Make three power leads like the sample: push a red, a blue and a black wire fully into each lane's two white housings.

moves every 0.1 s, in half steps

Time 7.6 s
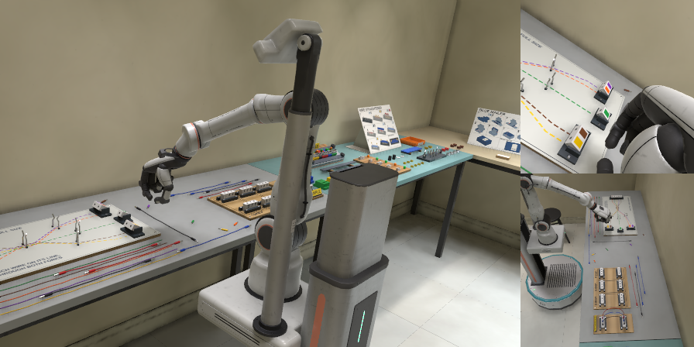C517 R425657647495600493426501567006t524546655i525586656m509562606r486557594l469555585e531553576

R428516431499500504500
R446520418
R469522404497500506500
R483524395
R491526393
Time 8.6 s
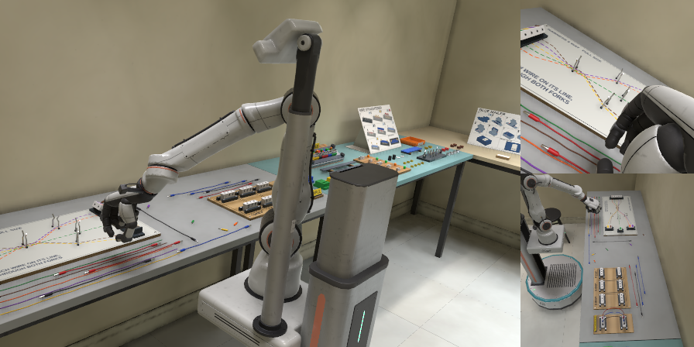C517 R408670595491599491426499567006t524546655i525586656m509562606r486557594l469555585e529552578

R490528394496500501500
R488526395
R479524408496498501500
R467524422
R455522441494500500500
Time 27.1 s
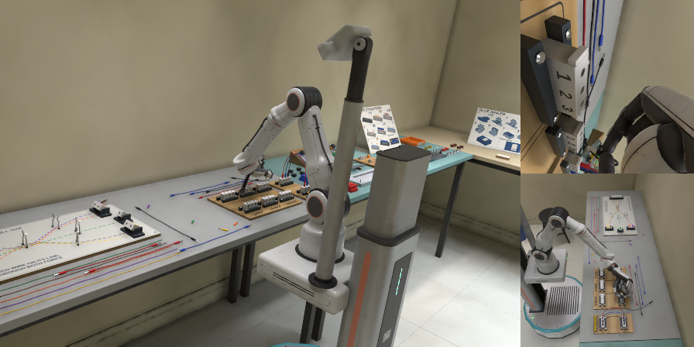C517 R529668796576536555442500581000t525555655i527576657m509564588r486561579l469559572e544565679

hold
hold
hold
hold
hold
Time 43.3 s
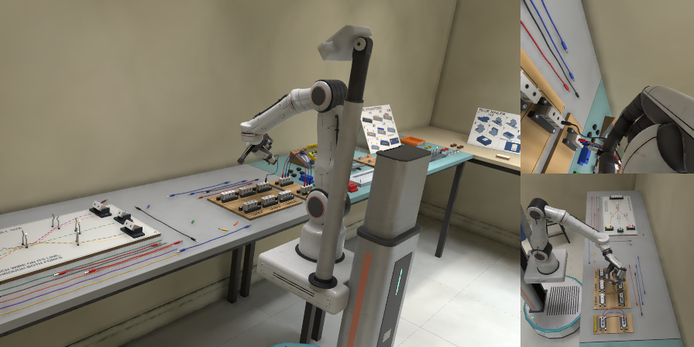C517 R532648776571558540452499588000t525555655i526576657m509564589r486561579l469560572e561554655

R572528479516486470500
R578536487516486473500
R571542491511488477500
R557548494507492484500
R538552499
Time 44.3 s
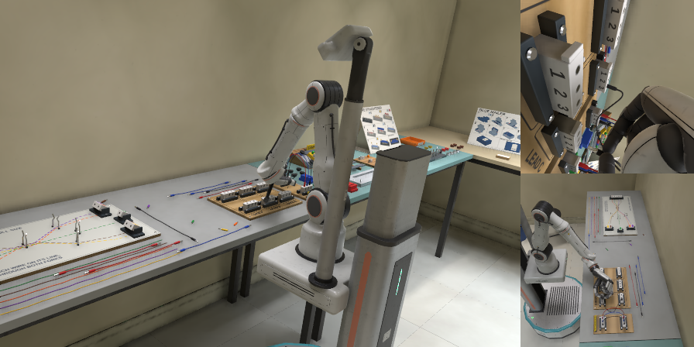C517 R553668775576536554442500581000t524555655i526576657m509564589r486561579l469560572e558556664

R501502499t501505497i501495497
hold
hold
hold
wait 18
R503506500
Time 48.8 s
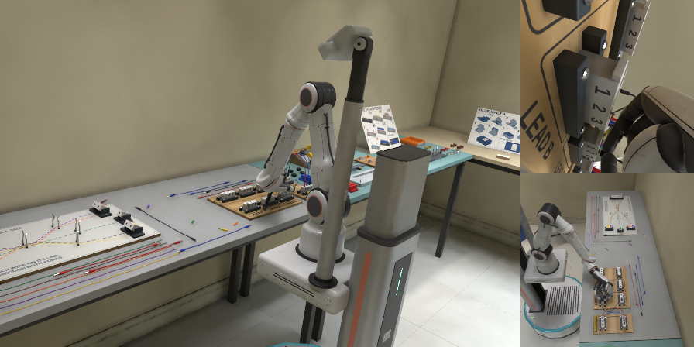C517 R553676774576536555442499581000t521556654i526577657m509564589r485561580l469560572e553559670

hold
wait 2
R503504497
R501502499
R501498499
R500496500
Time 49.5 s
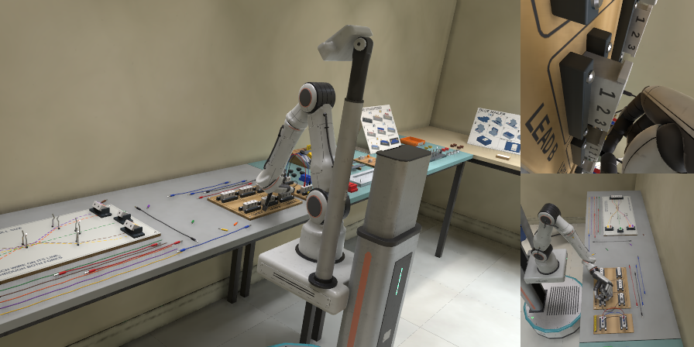C517 R553676774576536554442500581000t522556654i527576657m509564589r485561579l469560572e553559671

hold
hold
Rt502512494i502488493
R500496497t499500500i500499500
Rt500499500i500501500
Rt500498500i500502500
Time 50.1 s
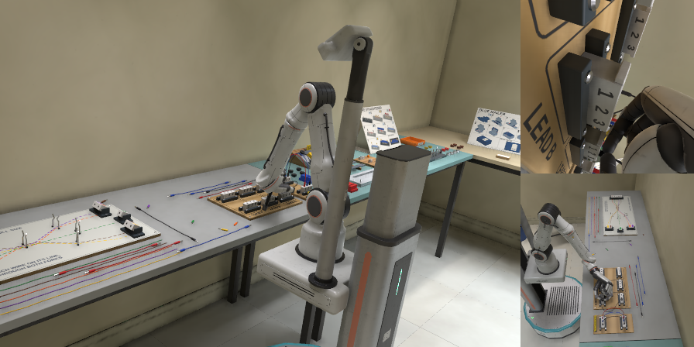C517 R553676774576536554442500581000t522555655i526577658m509564589r485561579l469560572e553559670

Rt500498500i500503500
Rt500497500i500503500
Rt501492500i499509500m500499506r500498505l501497503
R500500500t502494500i499507499m500499508l500498504
Rm500500508r501496506l501497508
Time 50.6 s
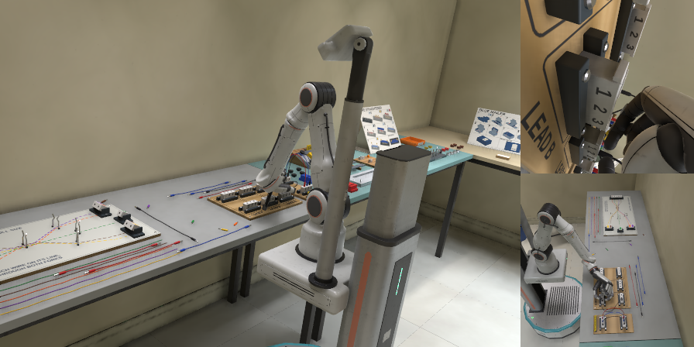C517 R553676774576536554442500581005t523548655i526585657m509563594r486559583l469557575e553559670

Rt501499500m500500508r500499508l501499505
Rm500500503r500499506
Rm500500503r500500506l501500502
R500498497m499500503r500500503l500500502
R499498496r500500503l500500502
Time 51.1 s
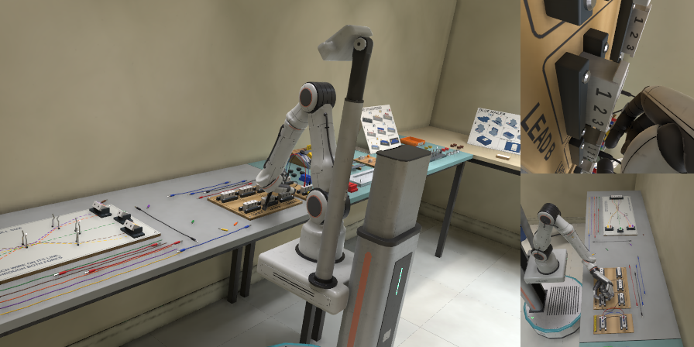C517 R553676774576536554442500581006t524547655i525587657m509563602r486557592l469556581e553559670

R493494493m500500503l500500503
R486490489m500500502
R479480484m500499502
R473468482l501499501
R462462479497500503500m500500501
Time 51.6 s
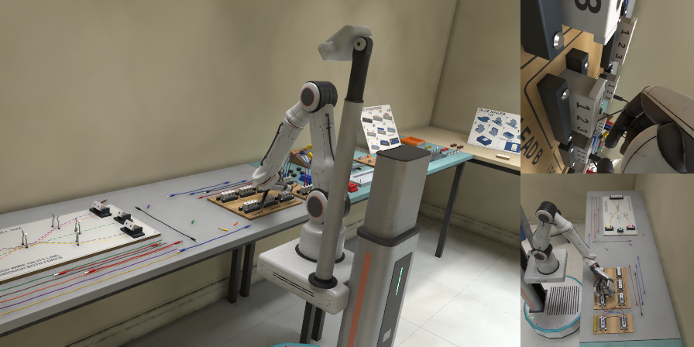C517 R548672771576536555442500581006t524547655i525587657m509562605r486557594l469556584e554557665

R446466480493498510500
R428474485487498516500
R411486487483498523500
R401496489479498527500
R400500490476496530500
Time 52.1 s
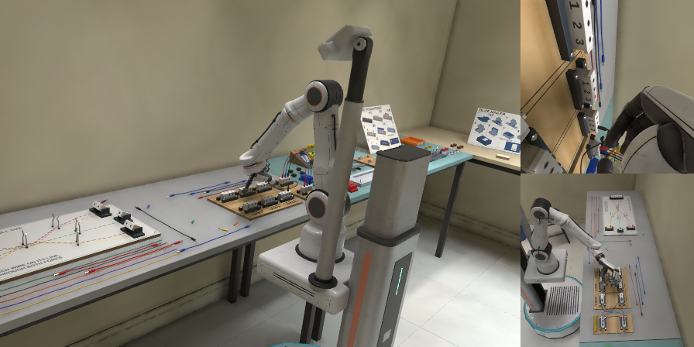C517 R527668766568553550440501580006t524547655i525587657m509562606r486557594l470555585e556555658

R398500492477494531500
R398500492477496531500
R398502492475496531500
R398502492475496531500
R401502492477496531500
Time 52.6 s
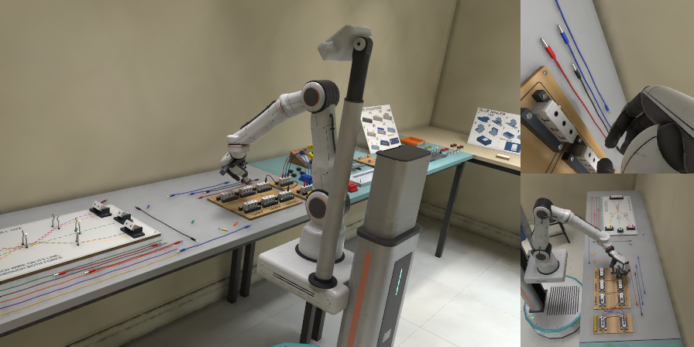C517 R498670763548579538437501578006t524547655i525587657m509562606r486557594l470555585e553556659

R401502495477494531500
R402502496476494530500
R401502495476496530500
R401504495475496531500
R402506493475496531500
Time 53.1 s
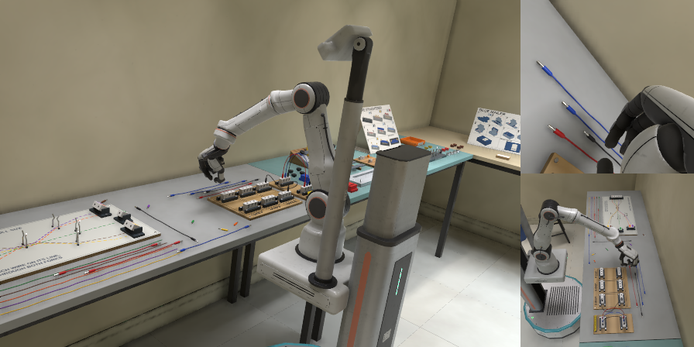C517 R469672760525595520433501575006t524547655i525587657m509562606r486557594l470555585e546559665

R402506496475496531500
R405506496476496530500
R407508497476496530500
R411512496475498528500
R428524496476498527500
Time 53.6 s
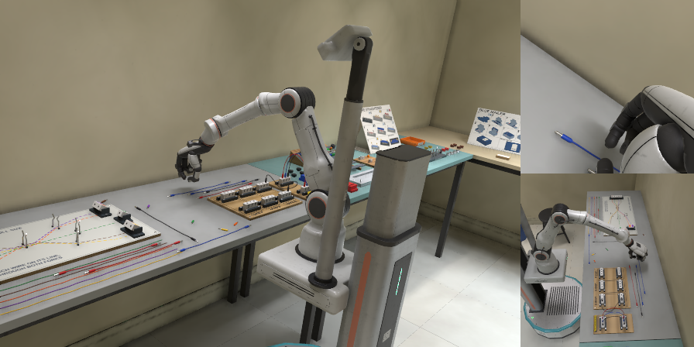C517 R441674758500600498430501572006t524547655i525587657m509562606r486557594l470555585e536566675

R453538499480498523500
R479542501486498517500
R497534503493500510500
R504522501
hold
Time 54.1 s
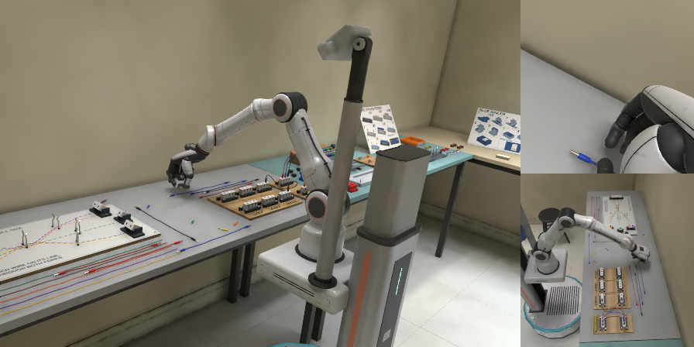C517 R433683757489599488429501571006t524547655i525587657m509562606r486557594l470555585e532571681

hold
hold
hold
hold
R497510494501498501500
R491522489
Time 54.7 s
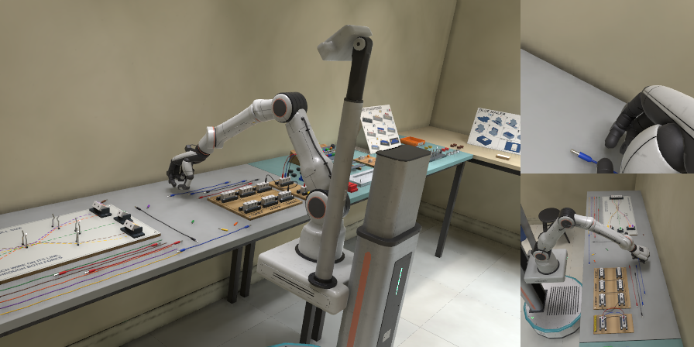C517 R433684757488599488429500570006t524547655i525587657m509562606r486557594l470555585e532572681

R487532484499496501500
R487532484
R491526489
R497516494
R501504499501500501500
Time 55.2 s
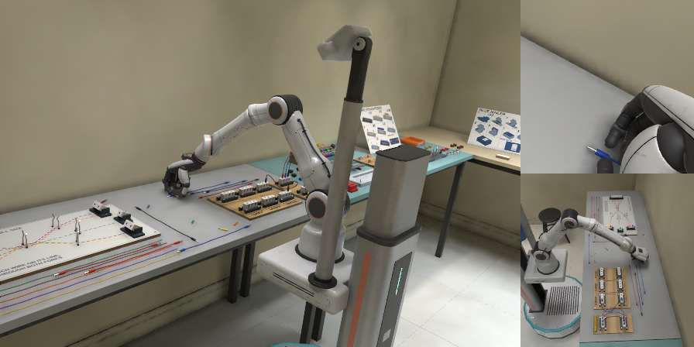C517 R430691754488598487428500569006t524547654i525587657m509562606r486557594l470555585e529574683

hold
R501502499
hold
Rt500502500i500497500
Rt500504500i500495500
hold
Rt500503500i500495500
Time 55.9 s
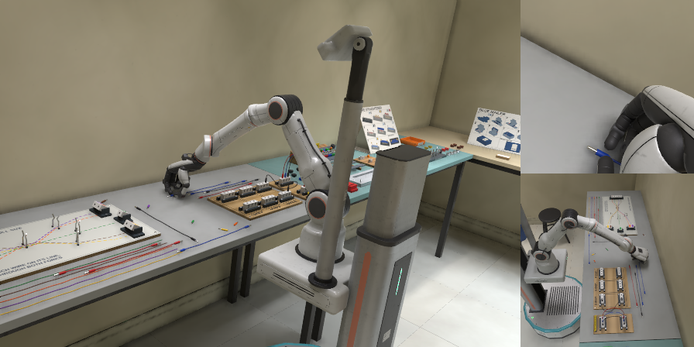C517 R430691754487598488428499569001t524550654i526583656m509562606r486557594l470555585e529574683

Rt500503500i501495500
hold
Rt500503500i501495500
Rt500503501i500496501
Rt500498500i499500500
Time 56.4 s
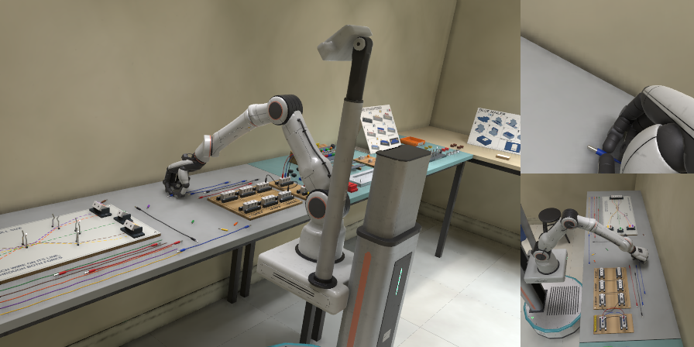C517 R430691754487598488428499569000t524554654i527577657m509562606r486557594l470555585e529574683

Rt500502499i500498498m500500498r500500498l500501498
Rm500500496r500501497l500501497
Rt501504499i501496499m500500496r500500496l501501497
R501500499m500500496r500501497l501500497
Rr500500497
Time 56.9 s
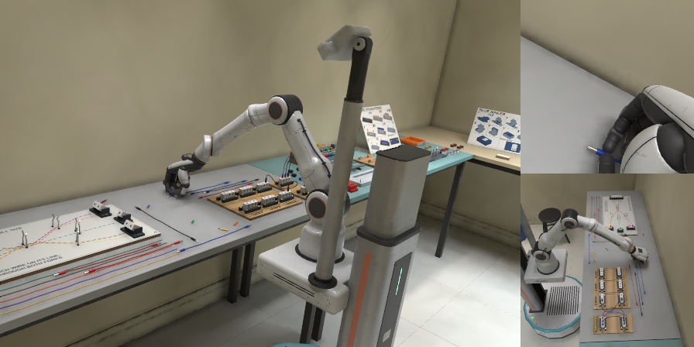C517 R430691754487598488428499569000t525554654i527577656m509562601r486557590l470556581e529574683

Rt500503499
Rm500500499
R503500497
R503492497
R501484499
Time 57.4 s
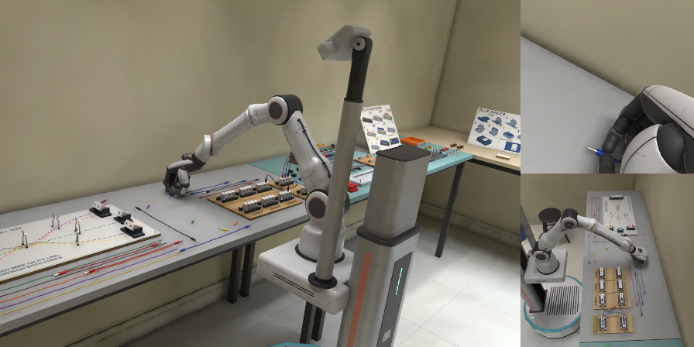C517 R430691754488598488428500569000t524554654i527576657m509562599r486557588l470556580e529574682

R501472501
R501464501t501505498i500496498m500500499r499501499l500501499
R503474500m500500497r499501497l500501498
Rt501506498i501495498m500500496r500501496l500501497
Rm500500496r500501496l501501497
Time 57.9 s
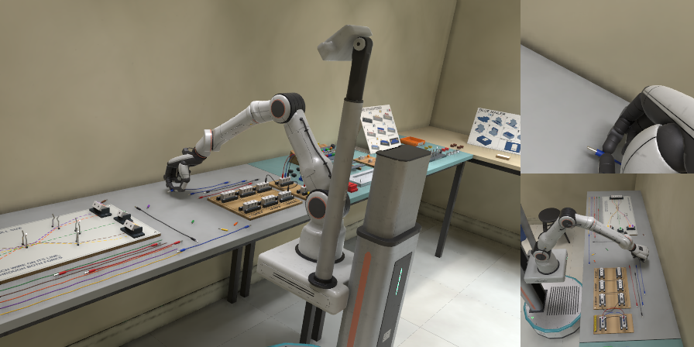C517 R430685754488598488428499569000t524554654i526576657m509562597r486558586l469557578e531572681

Ri501495497m500500496r500501496l501501497
Rm500500496r500501496l500501497
R503492500m500500496l500501497
R506480503501498499500m500501497r500501497
R510462510503498497500
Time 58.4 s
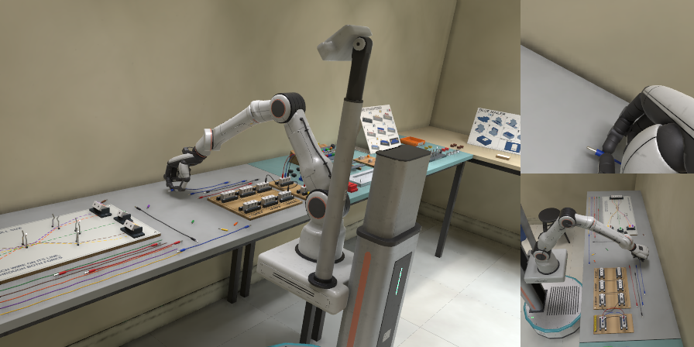C517 R430684754488599488427500569000t524554655i526576657m509563591r486559581l469559573e531572681

R516436518508498491500m500501498r499502498l500501499
R521414521516496484500t501507497i501494497m500501499
R521402521523494480500t501508496i501493496
R523400523525492477500t502509495i502491495
R524404527528492474500t502511495i502490495
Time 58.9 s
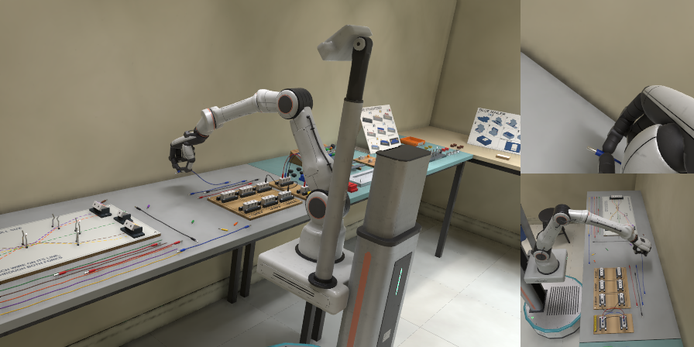C517 R436662760502600503424499565000t524554655i526576657m509564589r485561579l469560572e536566675

R528410534528492474500t502512494i502489494
R537418545528492474500t502513493i502488493
R543428554528492477500
R545432559531492477500
R548434559531492477500
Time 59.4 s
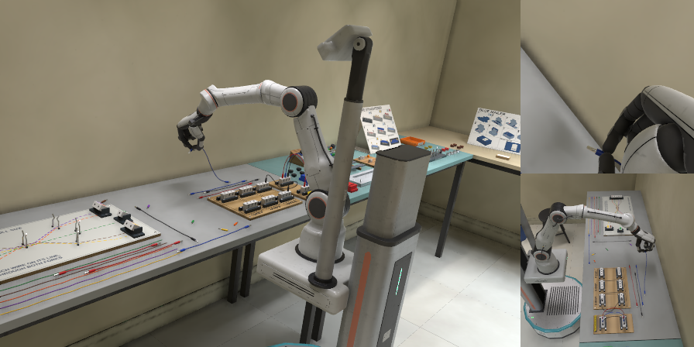C517 R447641774521593529420499560000t524555654i526576657m509564589r485561579l469560572e539564671

R550436561531492477500
R548438562530492479500
R548438562530492479500
R548438562531492477500
R550444564532492479500
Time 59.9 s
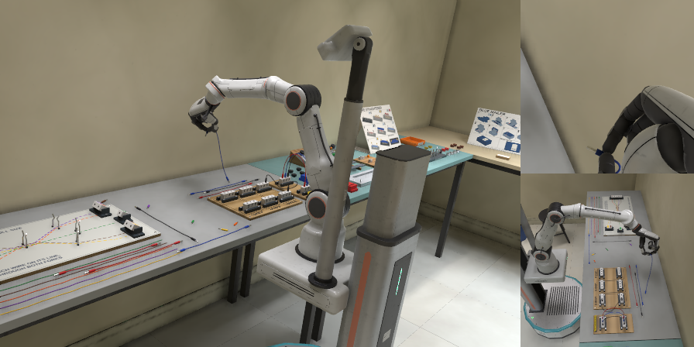C517 R461623793535576555416500554000t524555654i526576657m509564589r485561579l469560572e542562671

R550456566532492482500
R554474573532492482500
R555492578531492483500
R552508578525492486500
R548520568520494489500
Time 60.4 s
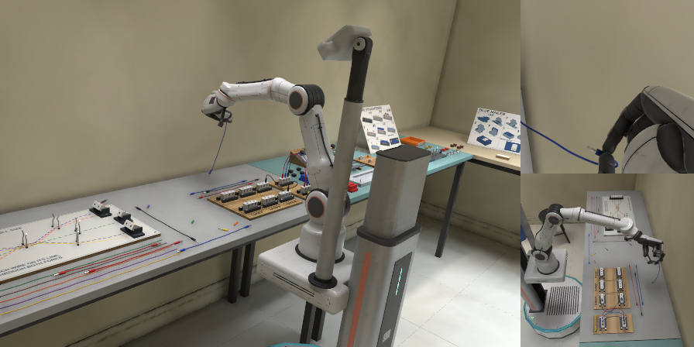C517 R475616814541552575412500548000t524555654i526576657m509564589r485561579l469560572e545563674

R538540547
R527558524506498497500
R520572503503500500500t501512494i502489493
R524578490503504500500t501511494i502490494
R535568479503510497500t501510495
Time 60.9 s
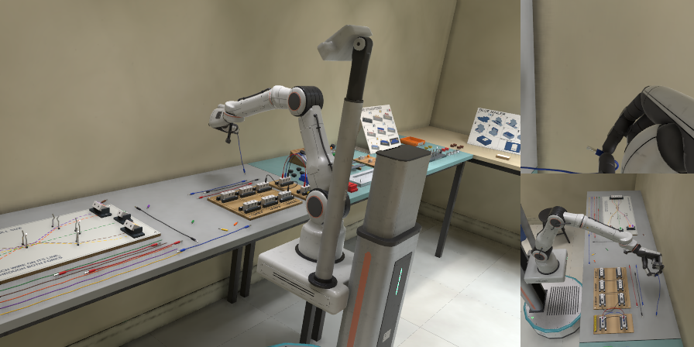C517 R483632820542547577412500548000t524555654i526576657m509564589r485561579l469560572e545564678

R551556469504516496500t501512494i502489494
R566544462504520496500i503488493
R578538456504524496500
R579536457504526496500i502488493
R579536457506528494500
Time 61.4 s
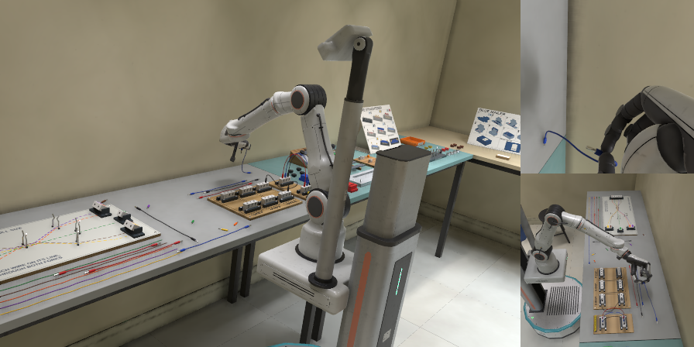C517 R501644810557543571422500563000t524555655i528576657m509564589r485561579l469560572e547562674

R581538456504528493500
R579536455504528493500
R575536459504526493500
R564540465503522494500
R547544473501516496500
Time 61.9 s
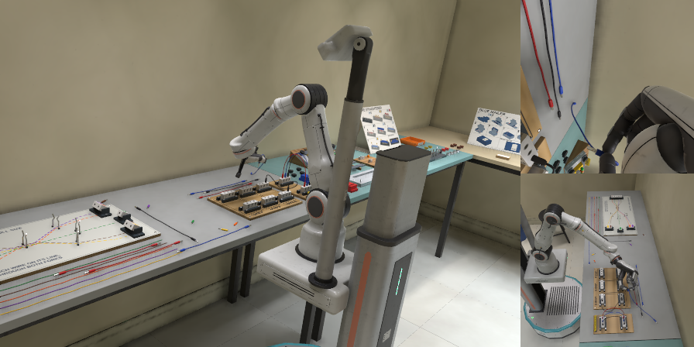C517 R521655798572537558437500578000t523555655i526576657m509564589r485561579l469560572e547561673

R531546480501510499500
R518550484
R513546487
R508532491500502497500
R506520494t503512494
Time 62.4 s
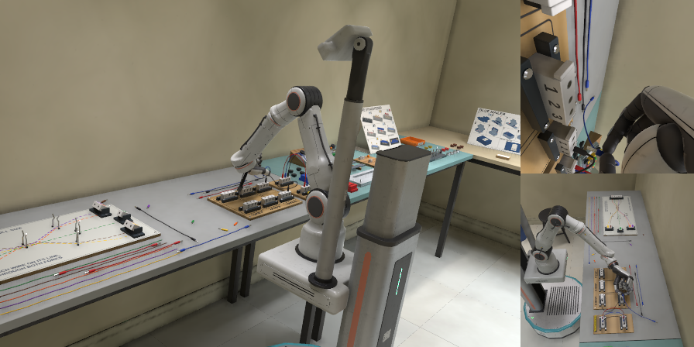C517 R526667794575536555441500581000t523555655i526576657m509564589r485561579l469560572e543564677

Rt503511495i502490494
Rt502507496i501494496m500500499r500501499
Rt501505497i501495497
hold
hold
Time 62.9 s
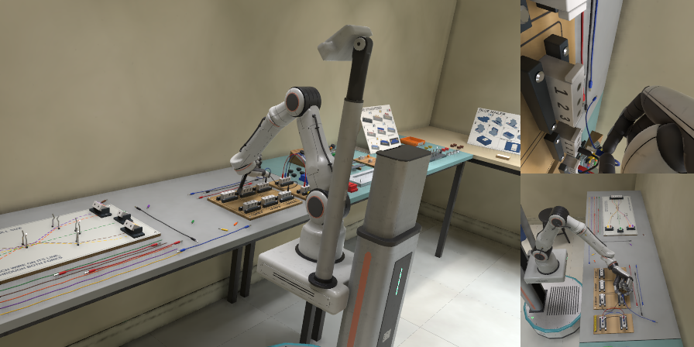C517 R526668794576536555441500581000t524554655i526576657m509564588r486561579l469560572e543565678

hold
hold
hold
hold
hold
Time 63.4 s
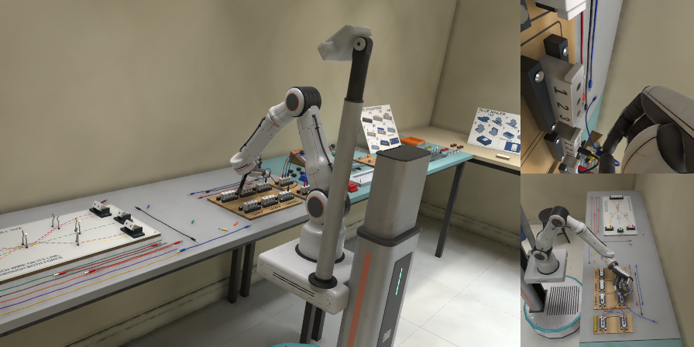C517 R526668794576536555441500581000t524554654i526576657m509564588r486561579l469560572e543565678

hold
hold
hold
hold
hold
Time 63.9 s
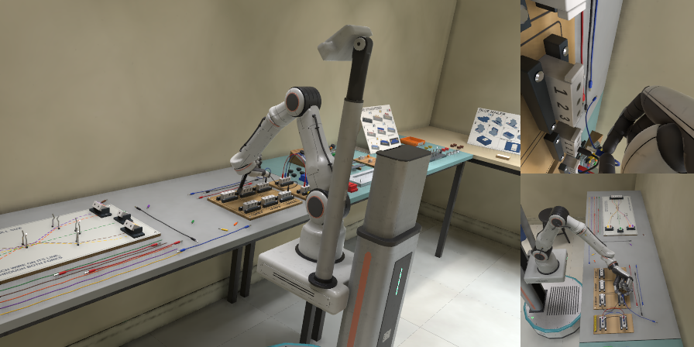C517 R526668794576536555441500581000t524554654i526576657m509564588r486561579l469560572e543565678

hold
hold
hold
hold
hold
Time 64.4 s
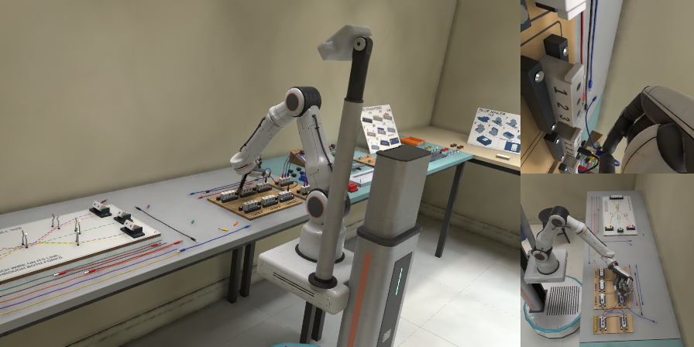C517 R526668794576536555441500581000t524554654i526576657m509564588r486561579l469560572e543565678

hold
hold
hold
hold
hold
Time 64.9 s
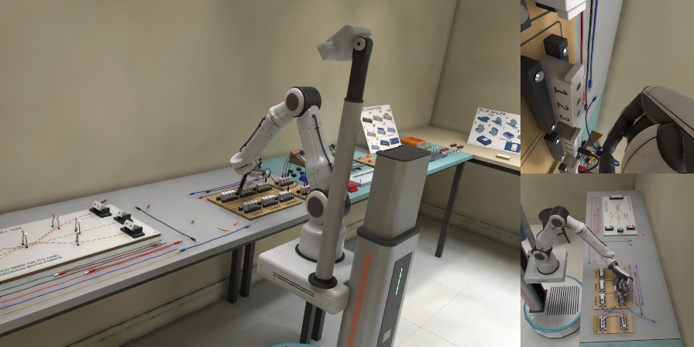C517 R526668794576536555441500581000t524554654i526576657m509564588r486561579l469560572e543565678

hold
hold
R503508497
R503516494
R501516496
R501508499
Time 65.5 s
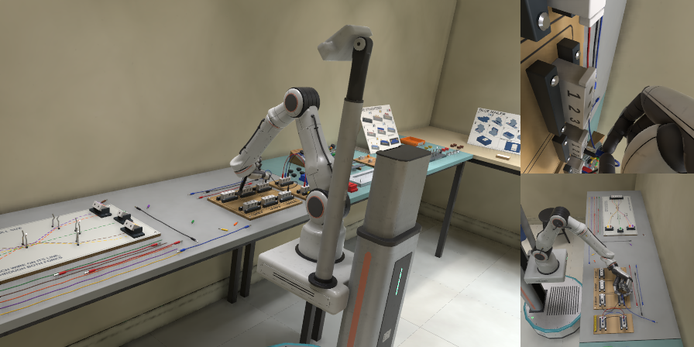C517 R526671793576535555441500581000t524554654i526576657m509564588r486561579l469560572e542566679

R501506499
R501506499
hold
hold
hold
R501502496t502509496i501492496m500500501r500500501l501499500
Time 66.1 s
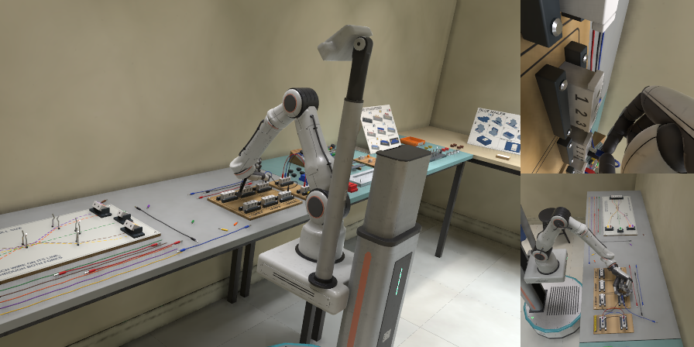C517 R526672794576536555441500581000t524554654i526576657m509564588r486561579l469560572e541566680

R499506493t502511495i502490495
R499510493t502513494i502489494
R500514494t503515492i503487492
R501514496t504517491i503484490r499500499
R503508497t504519489i504482488
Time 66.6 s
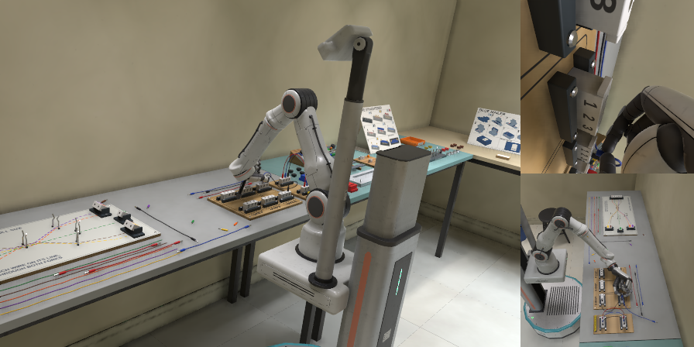C517 R526674793576535555441500581000t523555654i528576658m509564589r486561580l469559572e540567680

R503508494t505521488i503479486
R504510493t506522487i503477484
R504512496
R504516496
R504518496
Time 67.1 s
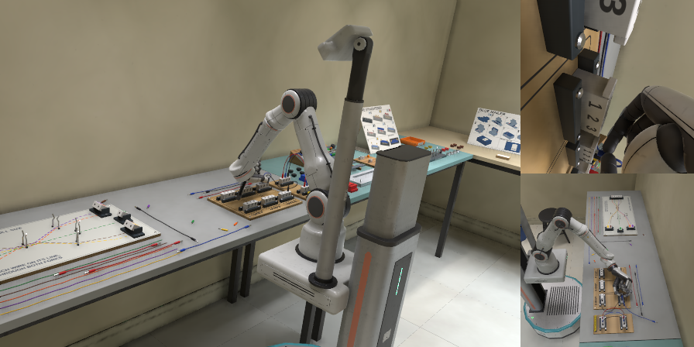C517 R526675793575535555441499581000t522556654i526576657m509564589r485561579l469559572e540567681

R503520494
R504518496
hold
hold
R504508496
R503504497
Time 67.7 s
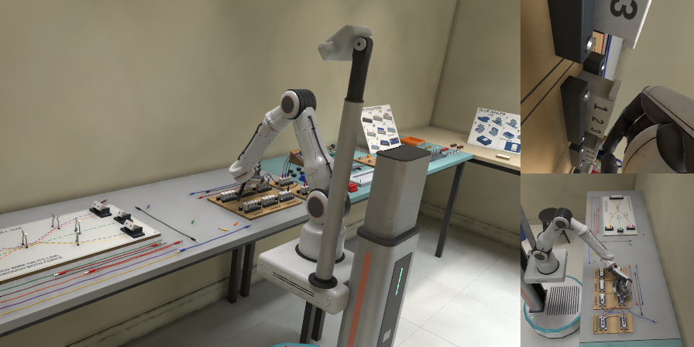C517 R526676793575536555441499581000t522556654i526576657m509564589r485561579l469559572e540568681

R503498497
R501496499t506522487
R501496499
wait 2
Rt502512494i502488493
R500496497t499500500i500499500l500500501
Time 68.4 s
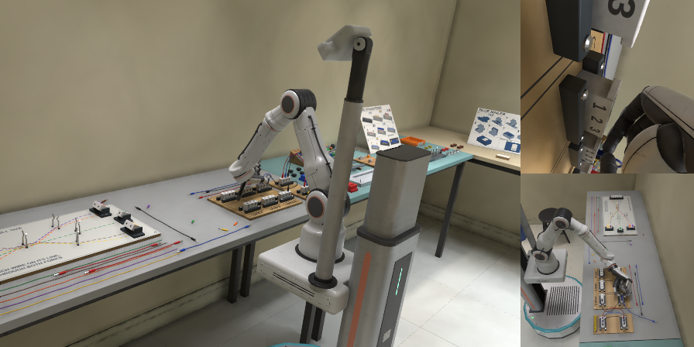C517 R526675793576535555441500581000t523556654i526576657m509564589r485561579l469559572e540568681

Rt500499500i500501500l500500501
Rt500498500i500502500l501500500
Rt500497500i500502500l501500500
Rt500497500i500503500
Rt501492500i499509499m500498506r500498505l501498503
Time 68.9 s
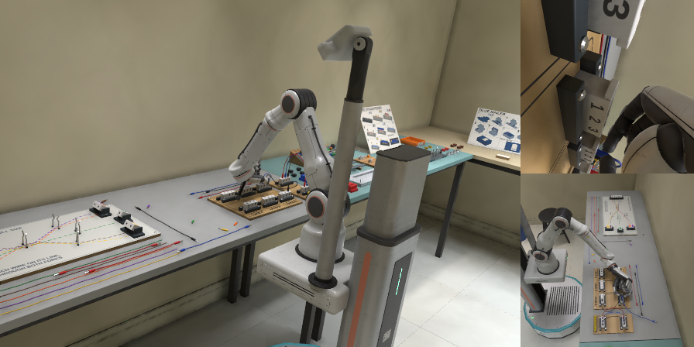C517 R526675792576536555441500581000t522552655i526580658m509564589r485561579l469559573e540568681

Rt501495500m500499508l501496505
Rt501496500m500499508r501498510l501498507
Rt501499500m499500509r500499507
Rm499499508r500500505l501500503
Rm500500503r500500503l501500502
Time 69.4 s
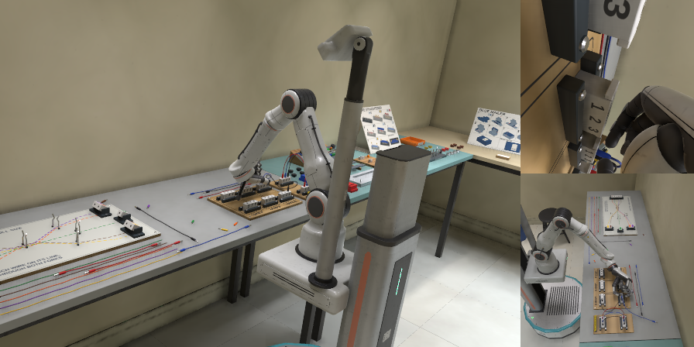C517 R526675792576536555441500581007t524547655i525588657m509562603r486558590l469556580e540568681

R500498497i500499500m500500503r500500503l501500502
R497496494l501500502
R491492492r500499502l500500503
R484486487
R479476484r500499501
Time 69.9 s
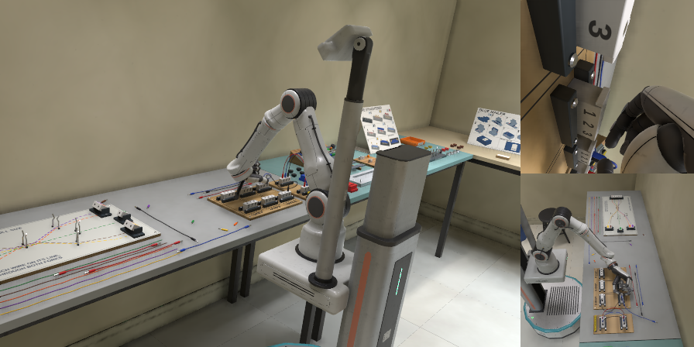C517 R523673790576536555441500581006t524547655i525587657m509562605r486557593l469556584e539567680

R475464480l501500501
R473460484499506504500
R475464494496512510500
R479476507493520513500
R482488516490526518500
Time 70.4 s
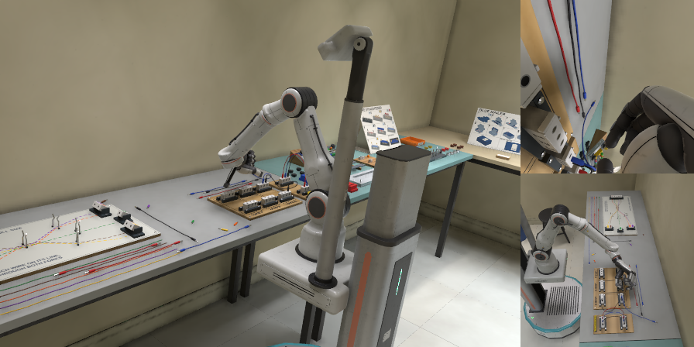C517 R517666789578543545450499587006t524547655i525587657m509562605r486557594l470556585e539565676

R484496521490528521500
R487496524490530521500
R489496525490530521500
R489496525493530521500
R490496524494530523500
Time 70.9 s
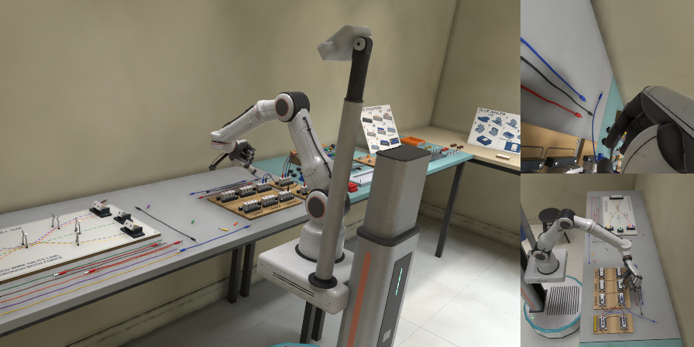C517 R513666794576562518477500597006t524547655i525587657m509562605r486557594l470556585e535571683

R489498523497528523500
R489496523499528524500
R490496524499530524500
R493496524500530523500
R492498523500530523500
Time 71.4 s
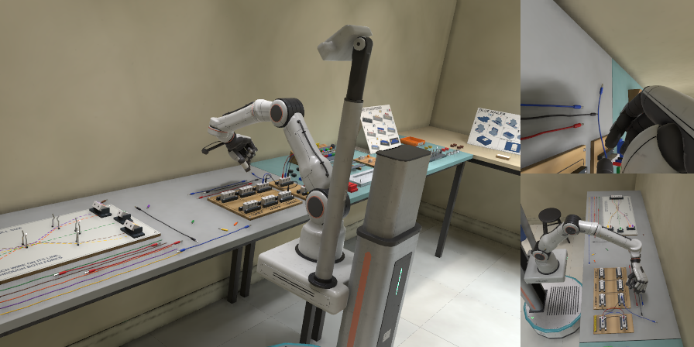C517 R509667799563578497505500600006t524547655i525587657m509562605r486557594l470556585e532578691

R490498521503530523500
R493498521506530523500
R493500518506530523500
R494498520506530523500
R492498520507528521500
